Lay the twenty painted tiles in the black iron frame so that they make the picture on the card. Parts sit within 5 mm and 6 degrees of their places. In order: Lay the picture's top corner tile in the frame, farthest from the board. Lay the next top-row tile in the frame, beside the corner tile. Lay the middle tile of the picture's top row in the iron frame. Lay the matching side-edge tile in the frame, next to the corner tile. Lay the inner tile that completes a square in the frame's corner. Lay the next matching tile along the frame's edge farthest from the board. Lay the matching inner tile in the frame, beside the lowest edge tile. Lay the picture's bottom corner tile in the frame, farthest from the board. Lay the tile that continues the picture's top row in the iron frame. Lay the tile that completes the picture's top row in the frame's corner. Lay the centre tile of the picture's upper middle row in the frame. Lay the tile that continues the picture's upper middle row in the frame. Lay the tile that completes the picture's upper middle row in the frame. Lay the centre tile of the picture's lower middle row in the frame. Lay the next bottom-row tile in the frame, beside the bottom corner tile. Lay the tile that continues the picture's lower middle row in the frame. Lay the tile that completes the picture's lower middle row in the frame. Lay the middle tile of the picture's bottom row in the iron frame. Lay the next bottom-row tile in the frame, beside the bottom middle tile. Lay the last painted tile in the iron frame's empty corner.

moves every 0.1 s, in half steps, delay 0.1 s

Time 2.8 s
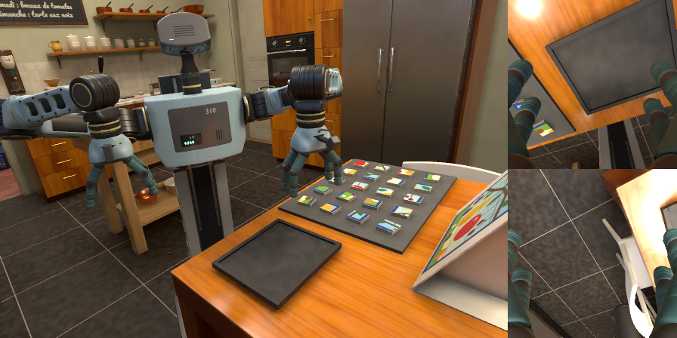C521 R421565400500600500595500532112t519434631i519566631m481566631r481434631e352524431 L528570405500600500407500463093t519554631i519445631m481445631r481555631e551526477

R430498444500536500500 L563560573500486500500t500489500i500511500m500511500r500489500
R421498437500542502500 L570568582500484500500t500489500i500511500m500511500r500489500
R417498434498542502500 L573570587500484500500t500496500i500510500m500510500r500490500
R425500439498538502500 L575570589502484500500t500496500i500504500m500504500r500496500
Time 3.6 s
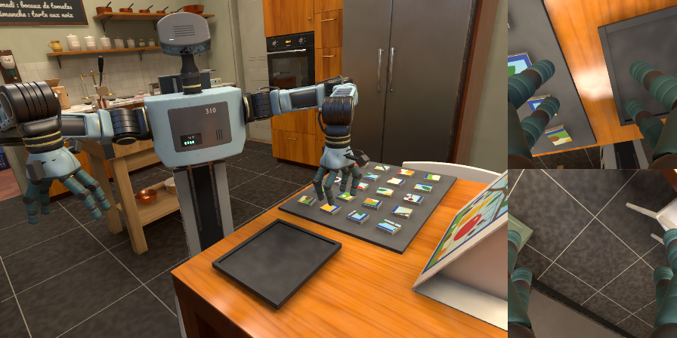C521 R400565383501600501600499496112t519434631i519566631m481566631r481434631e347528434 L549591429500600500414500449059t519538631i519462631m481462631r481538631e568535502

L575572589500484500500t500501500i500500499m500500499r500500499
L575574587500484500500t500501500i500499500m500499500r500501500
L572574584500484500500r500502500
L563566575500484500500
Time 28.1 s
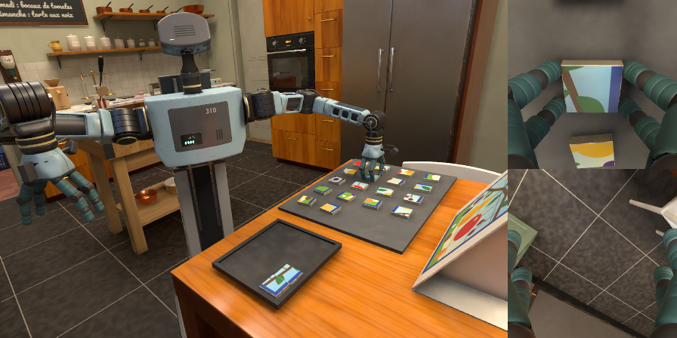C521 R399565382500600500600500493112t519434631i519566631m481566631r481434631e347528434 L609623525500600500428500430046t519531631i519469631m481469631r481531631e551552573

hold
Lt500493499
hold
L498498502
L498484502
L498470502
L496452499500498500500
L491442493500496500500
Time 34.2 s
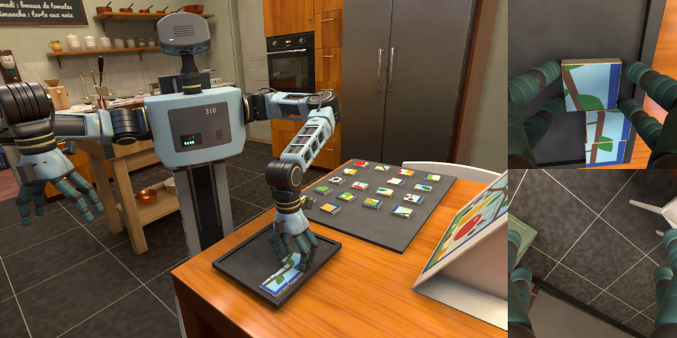C521 R398565381500600501600500493112t519434631i519566631m481566631r481434631e346528434 L516620405508599492570488430053t519535631i519466631m481466631r481534631e549542472

L520498479m500499500
L512500486
hold
hold
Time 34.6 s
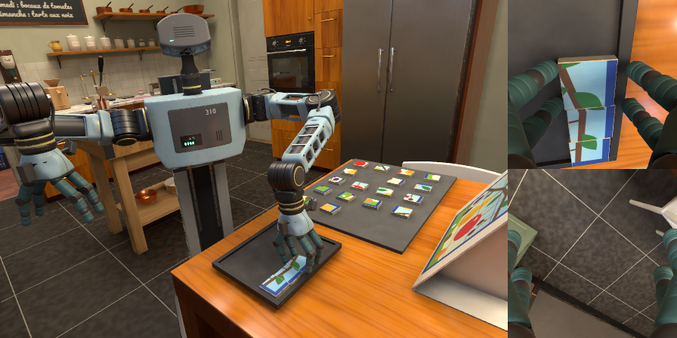C521 R398565381500600501600500493112t519434631i519566631m481566631r481434631e346528434 L519620402510599490570486430054t519535631i519465631m481465631r481535631e549542472

L502498502
hold
hold
L499484506t500502500i500498500m500498500r500502500
L498470510
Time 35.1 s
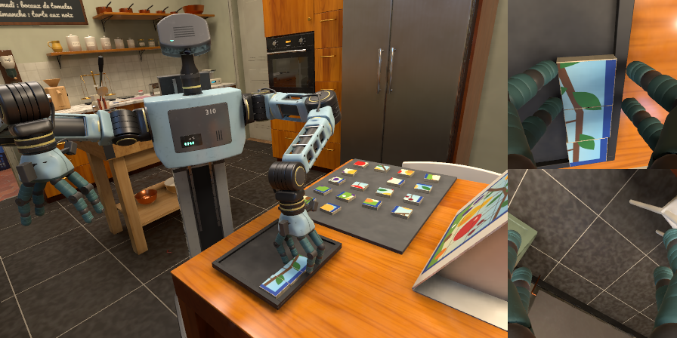C521 R398565381500600501600500493112t519434631i519566631m481566631r481434631e346528434 L519620401510599490570485430055t519535631i519464631m481464631r481535631e548542472

L500458512r500502500
L508456515
L530466527502500500500
L558478542
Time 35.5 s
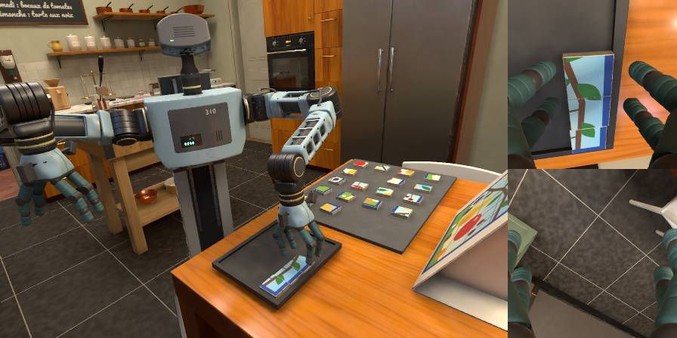C521 R398565381500600501600500493112t519434631i519566631m481566631r481434631e346528434 L520614403510599489570485430058t519537631i519463631m481463631r481537631e550539473

L592488561504498503500
L617494579503498505500
L631496590503498505500
L639500595505498505500
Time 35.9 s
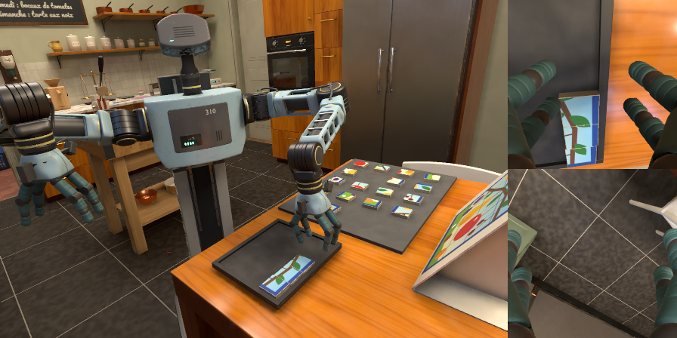C521 R398565381500600501600500493112t519434631i519566631m481566631r481434631e346529434 L534612412509599490570487430058t519537631i519463631m481463631r481537631e559538483

L640500597e557502614
L642500598506498503500
L642500598506498503500
L642500598506498503500
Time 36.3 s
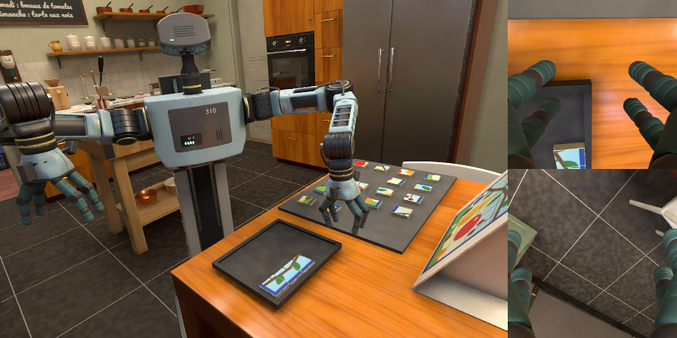C521 R399565381500600501600500493112t519434631i519566631m481566631r481434631e346528434 L556612427507599492571490430058t519537631i519463631m481463631r481537631e569538501

L642502598506498503500
L642500598506498503500
L642500600506498503500
L642500598506498503500
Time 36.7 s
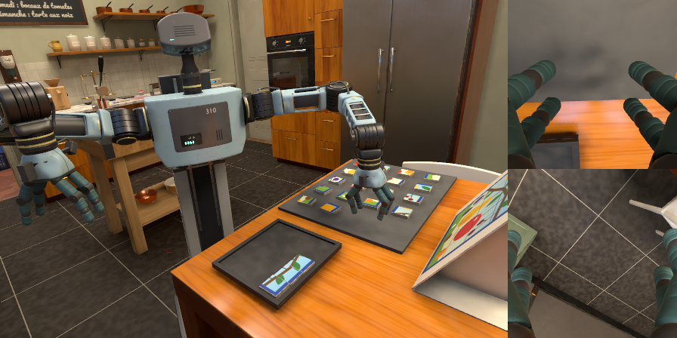C521 R399565381500600501600500493112t519434631i519566631m481566631r481434631e346528434 L578612442504600495572493431058t519537631i519463631m481463631r481537631e572541518

L642500598
L642500598504498503500
L642500598504498503500
L639500595504498503500
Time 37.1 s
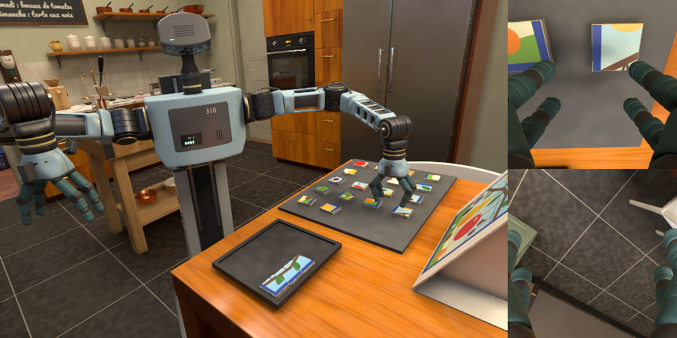C521 R399565381500600500600500493112t519434631i519566631m481566631r481434631e346528434 L601612457502600497573496431058t519537631i519463631m481463631r481537631e573543529

L624506587506498501500e501500496
L604514573506498501500e503498482
L575514552e503498478
L549512534
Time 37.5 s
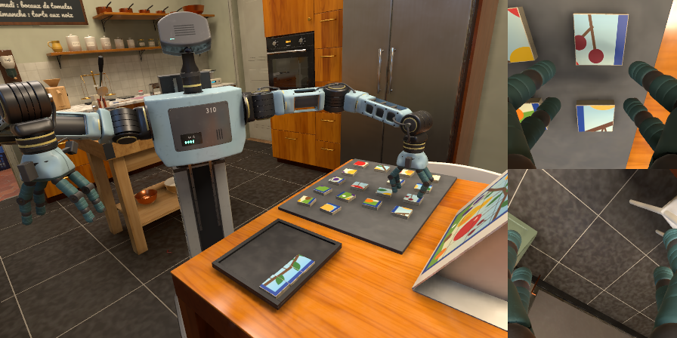C521 R399565382500600500600500493112t519434631i519566631m481566631r481434631e346528434 L620614471500600499573500432058t519537631i519463631m481463631r481537631e572543530

L527506519
hold
hold
L500498502500500500500
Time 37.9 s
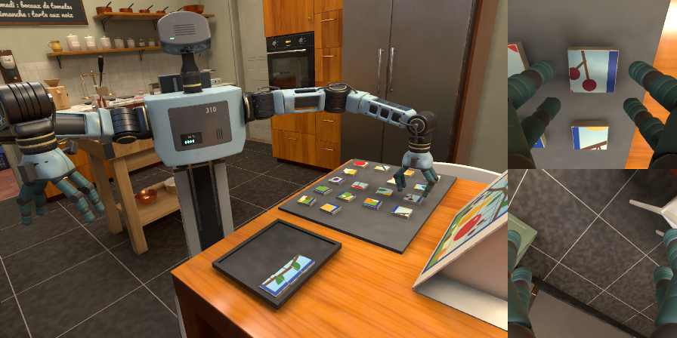C521 R399565381500600500600500493112t519434631i519566631m481566631r481434631e346528434 L625615474500600500573500432058t519537631i519463631m481463631r481537631e573543528

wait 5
L496498499
hold
hold
hold
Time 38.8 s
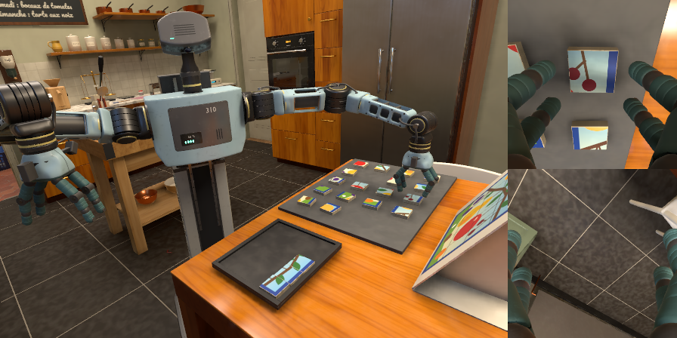C521 R399565381500600500600500493112t519434631i519566631m481566631r481434631e346528434 L624615474500600500573500432058t519537631i519463631m481463631r481537631e573543528

hold
L496518501
L496538499t500499500i500501500m500501500r500499500
L496546499t500496500i500506500m500506500r500494500
L498538500t500495500i500505500m500505500r500495500
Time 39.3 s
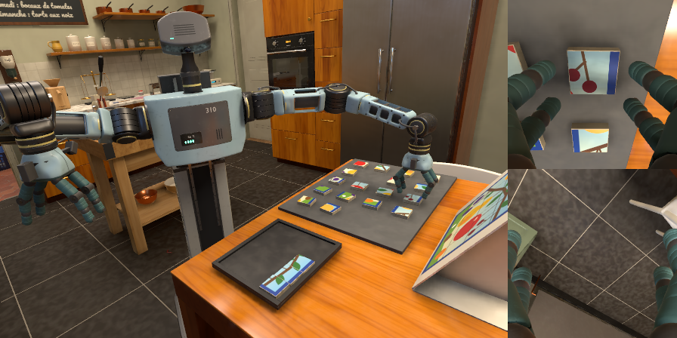C521 R399565382500600500600500493112t519434631i519566631m481566631r481434631e346528434 L624617474500600500573500432058t519537631i519463631m481463631r481537631e573544527

L498524502t500495500i500505500m500505500r500495500
L498514502t500498500i500501500m500501500r500499500
Lt500497500i500506499m500506499r500494499
Lt500493499i500511498m500511498r500489498
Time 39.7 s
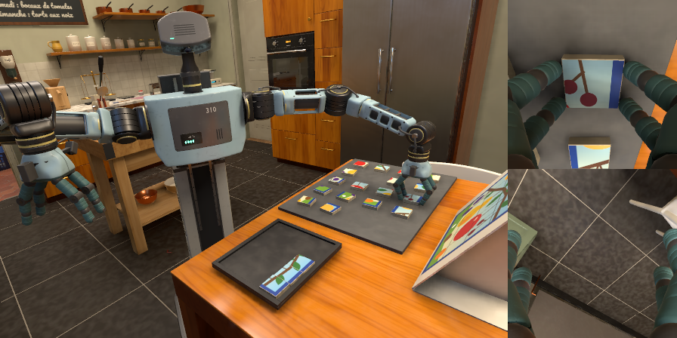C521 R399565381500600500600500493112t519434631i519566631m481566631r481434631e346528434 L624623473500600500573500432049t519532631i519467631m481468631r481533631e573545526

Lt500491499i500514498m500514498r500486498
Lm500513498r500487498
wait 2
L498484502
L498468502
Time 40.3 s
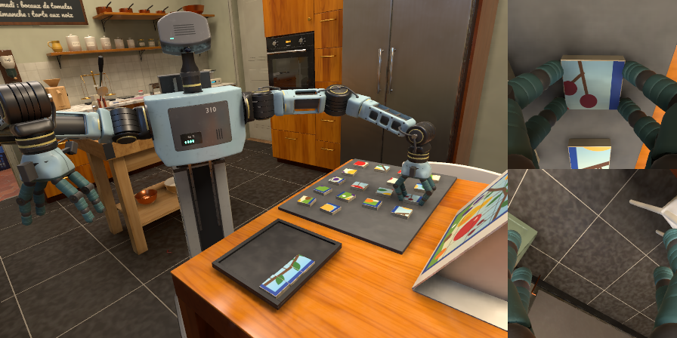C521 R399565381500600500600500493112t519434631i519566631m481566631r481434631e346528434 L624623473500600500573500432045t519531631i519470631m481470631r481531631e573545526

L494450499500502500500
L488440496500504500500
L466448484500512500500
L442462469500520500500
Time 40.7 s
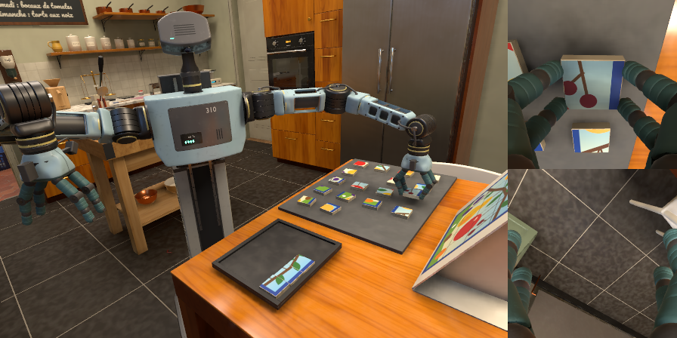C521 R399565382500600500600500493112t519434631i519566631m481566631r481434631e346528434 L623616473500600500573500431045t519531631i519470631m481470631r481531631e573544528

L409478449500530500500
L383488433500540500500
L366492424500546500500
Re502500500 L357496420500548500500e502490476
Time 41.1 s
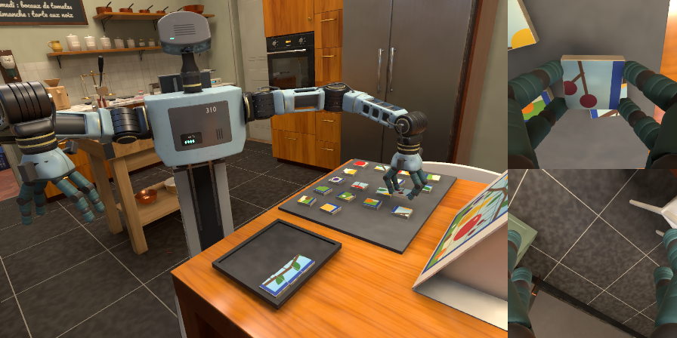C521 R399565382500600500600500493112t519434631i519566631m481566631r481434631e346528434 L609612464501600500560500420045t519531631i519470631m481470631r481531631e572543531

L355498420500548502500
L353498420500548502500
L353498420500548502500
L353498418500550502500
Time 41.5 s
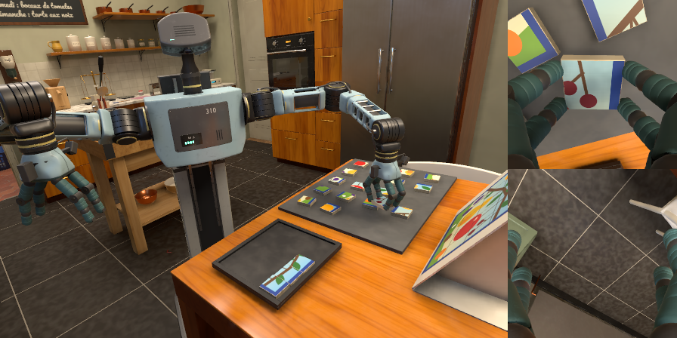C521 R399565381500600500600500493112t519434631i519566631m481566631r481434631e346528435 L587612451501600500537500407045t519531631i519470631m481470631r481531631e573542526

L353500418500550502500e492486412
L353500418500550502500e487482407
L353500418500548502500
L353498420500548502500
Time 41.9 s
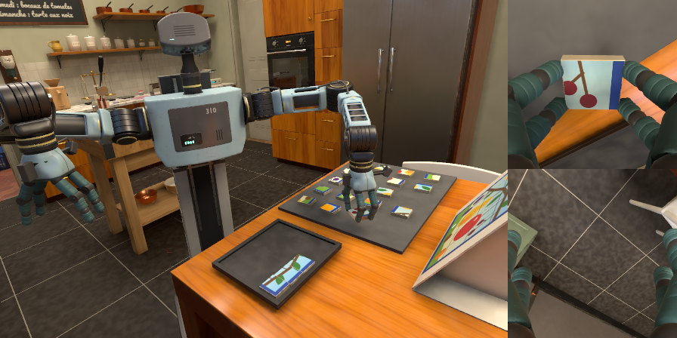C521 R399565381500600500600500493112t519434631i519566631m481566631r481434631e346527435 L565612438501600500511500401045t519531631i519470631m481470631r481531631e572540514

L353498418500548502500
L353500418500550502500
L353500418498550502500
L353500420498550502500e431500384
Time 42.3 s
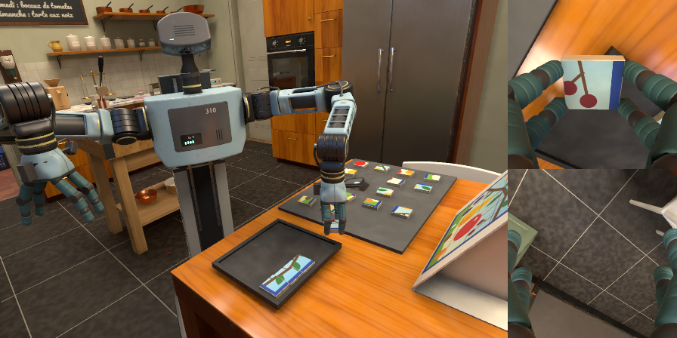C521 R399565381500600500600500493112t519434631i519566631m481566631r481434631e346527435 L542612425501600501485501401045t519531631i519470631m481470631r481531631e567538497

L353498418498548502500e421498388
L355498418498548502500
L355500418498550502500
L357502420498550502500
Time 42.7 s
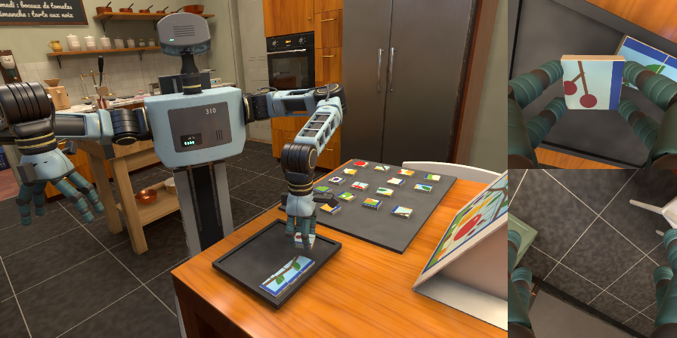C521 R398565381500600500600500493112t519434631i519566631m481566631r481434631e346528435 L519612411501600500459501409045t519531631i519470631m481470631r481531631e556538479

L371508431498550502500
L392514442498548502500
L419514459498540502500
L448512471498530502500
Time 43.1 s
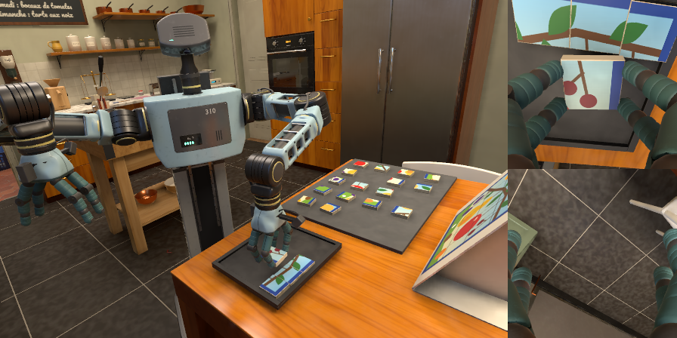C521 R398565381500600500600500493112t519434631i519566631m481566631r481434631e346528435 L500613400500600501436501423045t519531631i519470631m481470631r481531631e540541465

L470508485
hold
hold
hold
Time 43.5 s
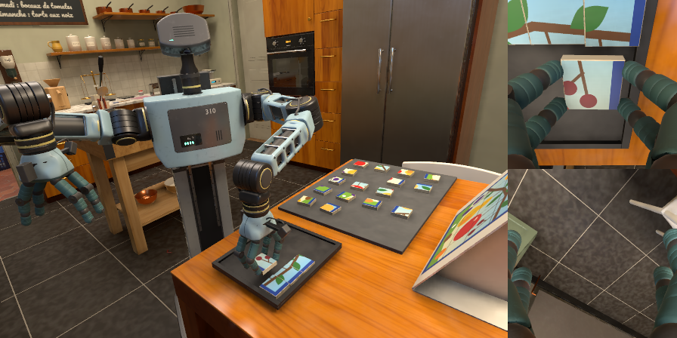C521 R398565381500600500600500493112t519434631i519566631m481566631r481434631e346528435 L495615397500600500429500430045t519531631i519470631m481470631r481531631e533543462

hold
L502498502
hold
L504498503
L506498503
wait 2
